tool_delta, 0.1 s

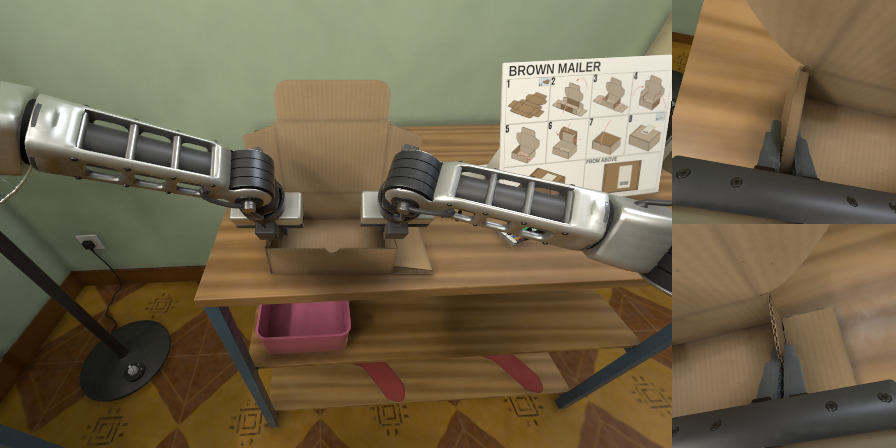R 97 377 415, 1 85 53, 100 0 -1, 3. L -111 385 416, 0 87 50, 100 0 0, 9. Base. Head 0 42. Camera 410, 0 67 74, 100 0 0

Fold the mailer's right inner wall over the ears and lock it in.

R500500502501500500497 L499499507500504500491 B500500500
